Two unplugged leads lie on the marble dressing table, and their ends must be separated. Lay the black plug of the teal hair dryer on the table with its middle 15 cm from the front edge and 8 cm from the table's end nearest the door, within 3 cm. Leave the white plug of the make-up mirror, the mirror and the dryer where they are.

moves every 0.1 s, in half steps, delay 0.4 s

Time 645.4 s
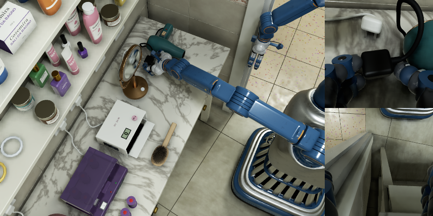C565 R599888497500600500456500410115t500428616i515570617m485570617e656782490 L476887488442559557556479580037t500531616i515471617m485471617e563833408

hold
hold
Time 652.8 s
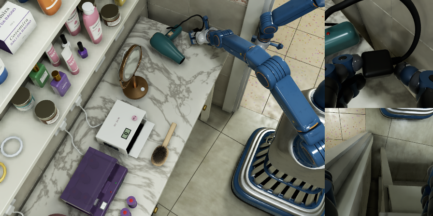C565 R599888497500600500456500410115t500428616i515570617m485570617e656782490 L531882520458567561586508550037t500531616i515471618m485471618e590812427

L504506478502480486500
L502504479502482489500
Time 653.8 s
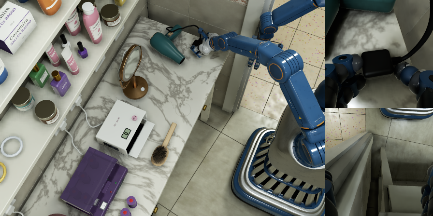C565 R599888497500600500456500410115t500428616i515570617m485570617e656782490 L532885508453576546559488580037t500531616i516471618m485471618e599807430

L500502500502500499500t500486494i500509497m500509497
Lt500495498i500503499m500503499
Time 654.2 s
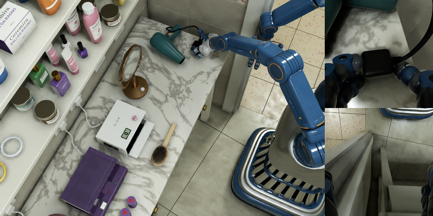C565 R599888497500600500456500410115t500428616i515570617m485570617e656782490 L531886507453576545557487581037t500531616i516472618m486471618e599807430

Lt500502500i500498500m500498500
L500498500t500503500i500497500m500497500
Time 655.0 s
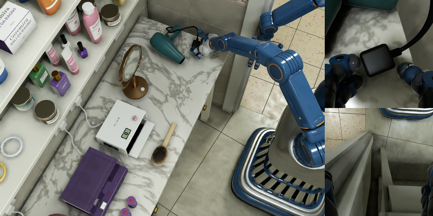C565 R599888497500600500456500410115t500428616i515570617m485570617e656782490 L531886507454576545557487581050t500537616i516465618m486466618e599807429

hold
hold
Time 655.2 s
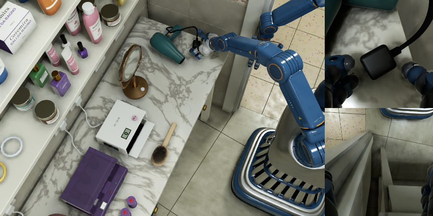C565 R599888497500600500456500410115t500428616i515570617m485570617e656782490 L531886507454576545557487581059t500542616i515460618m485461618e599807429

L507488493t500504500i500497500m500497500
L514476485
L521466478
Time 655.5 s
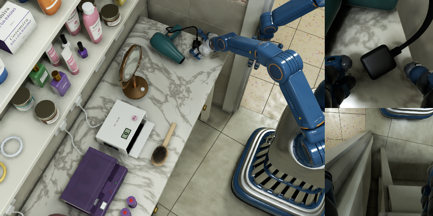C565 R599888497500600500456500410115t500428616i515570617m485570617e656782490 L531886507454576545557487581063t500543616i515458618m485458618e599807429

L524460471
L529450468
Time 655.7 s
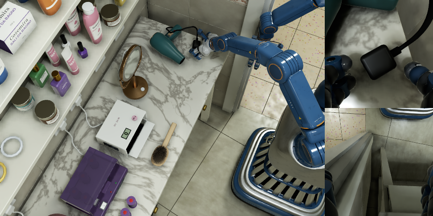C565 R599888497500600500456500410115t500428616i515570617m485570617e656782490 L532886507454576545557487581063t500544616i515458618m485457618e599807429

L532444465
L532444465
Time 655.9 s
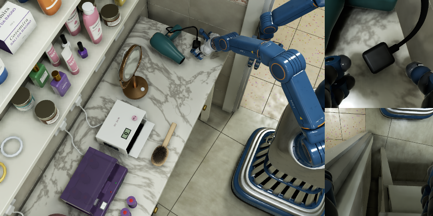C565 R599888497500600500456500410115t500428616i515570617m485570617e656782490 L533882505453576546557487581068t500546616i515456618m485456618e600804428

L530448466
L525454470
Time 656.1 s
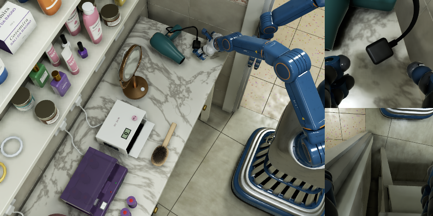C565 R599888497500600500456500410115t500428616i515570617m485570617e656782490 L536878502453576546557486581069t500547616i515455618m485455618e603799425

L523462477
L512478486
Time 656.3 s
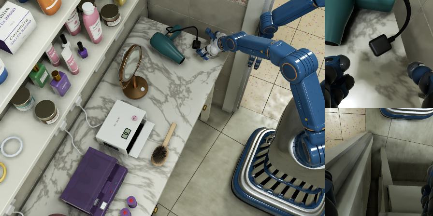C565 R599888497500600500456500410115t500428616i515570617m485570617e656782490 L540871498453576546557486581069t500547616i515455618m485455618e606793421

hold
hold
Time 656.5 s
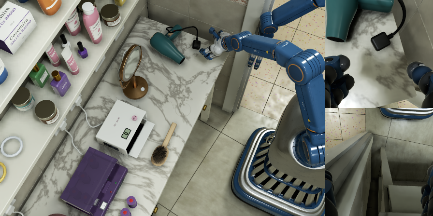C565 R599888497500600500456500410115t500428616i515570617m485570617e656782490 L543866494454576546557486581070t500547616i515455618m485455618e609788417

hold
hold
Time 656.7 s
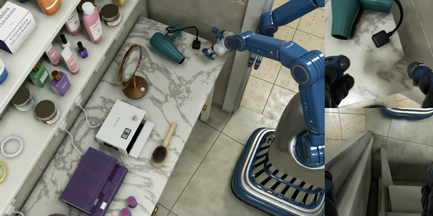C565 R599888497500600500456500410115t500428616i515570617m485570617e656782490 L545862492453576546557486581070t500547616i515455618m485455618e612785414

hold
hold
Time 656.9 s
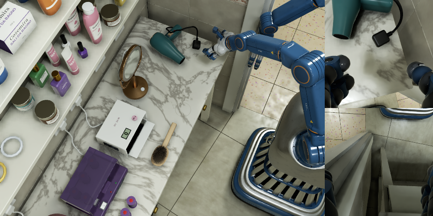C565 R599888497500600500456500410115t500428616i515570617m485570617e656782490 L545862492454576545557487581070t500547616i515455618m485455618e612784413

hold
hold
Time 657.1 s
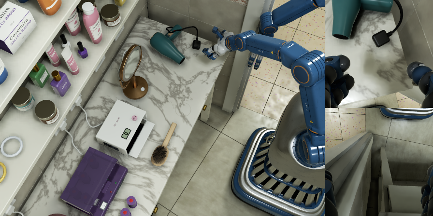C565 R599888497500600500456500410115t500428616i515570617m485570617e656782490 L545862492454576545557487581070t500547616i515455618m485455618e612785413

hold
hold
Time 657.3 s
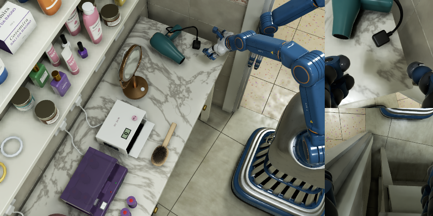C565 R599888497500600500456500410115t500428616i515570617m485570617e656782490 L545862492454576545557487581070t500547616i515455618m485455618e612785413

hold
hold
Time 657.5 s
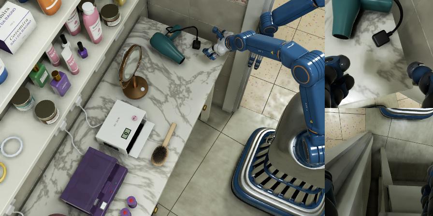C565 R599888497500600500456500410115t500428616i515570617m485570617e656782490 L545862492454576545557487581070t500547616i515455618m485455618e612785413

hold
hold
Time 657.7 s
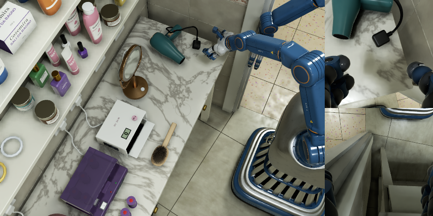C565 R599888497500600500456500410115t500428616i515570617m485570617e656782490 L545862492454576545557487581070t500547616i515455618m485455618e612785413

done
